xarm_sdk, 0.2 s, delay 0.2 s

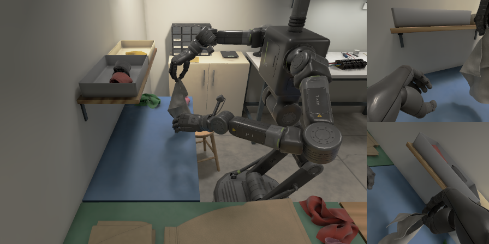R 498 29 1123, 17 2 -99, 92 36 17, 0, tips 16 43 123, 21 56 125, 4 54 124, -13 51 121, -27 53 110. L 473 218 991, 23 -63 -74, -95 4 -32, 26, tips 14 -26 125, 21 -67 126, 4 -67 126, -13 -68 122, -28 -69 109. Base. Camera 480 1033 1538, -1 -84 -55, -100 1 0
right.set_servo_cartesian([497.8, 29.0, 1123.2, 170.5, 2.6, 110.7])
right.set_gripper_position(0)
right.move_thumb(15.9, 42.7, 122.7)
right.move_index(21.2, 56.2, 125.2)
right.move_middle(4.3, 54.0, 124.3)
right.move_ring(-12.5, 51.0, 121.2)
right.move_little(-27.2, 52.8, 109.6)
left.set_servo_cartesian([472.6, 217.8, 991.4, -156.4, -36.1, -107.1])
left.set_gripper_position(229)
left.move_thumb(14.4, -26.3, 124.5)
left.move_index(21.0, -67.4, 125.5)
left.move_middle(4.0, -66.9, 125.7)
left.move_ring(-12.7, -67.9, 121.6)
left.move_little(-27.9, -69.5, 109.4)
base.move(0.0, 0.0, 0.0)

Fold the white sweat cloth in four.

right.set_servo_cartesian([504.4, 34.6, 1122.7, 170.8, 1.7, 101.3])
right.move_thumb(16.6, 51.0, 119.5)
right.move_index(20.6, 48.7, 122.3)
right.move_middle(4.4, 52.8, 124.0)
right.move_ring(-12.5, 50.9, 121.2)
right.move_little(-27.2, 52.7, 109.6)
left.set_servo_cartesian([470.4, 195.1, 1001.1, -160.7, -45.2, -92.3])
left.set_gripper_position(233)
left.move_thumb(14.6, -26.2, 124.5)
left.move_index(21.0, -67.5, 125.5)
left.move_middle(4.0, -67.9, 125.7)
left.move_ring(-12.6, -68.0, 121.6)
left.move_little(-27.9, -69.7, 109.4)
